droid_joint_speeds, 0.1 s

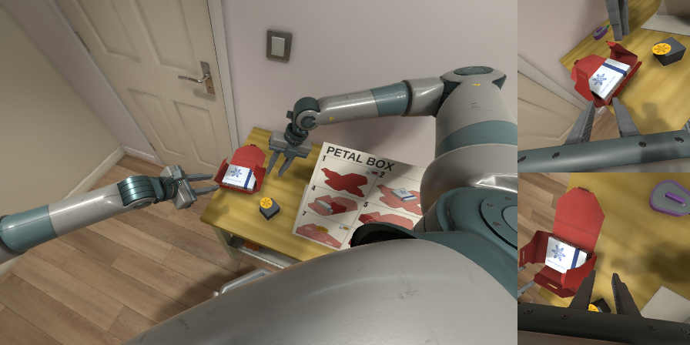R joints 77 60 -99 123 -101 60 88, 480 -240 65, 3 29 -96, -43 -86 -28, 35. L joints 61 40 -93 120 -139 39 7, 525 -11 59, 29 -67 -68, -96 -18 -23, 39. Torso joints 709. Base. Head -22 55. Camera 121 -28 661, 52 -21 -83, -38 -93 0

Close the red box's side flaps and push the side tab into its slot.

[0.00, 0.00, 0.00, 0.00, 0.00, 0.00, 0.00, 0.72, -0.11, -0.07, 0.19, -0.05, -0.05, 0.20, 0.66, 0.70, 0.001, 0.000, 0.000, 0.00, 0.00, 0.00]
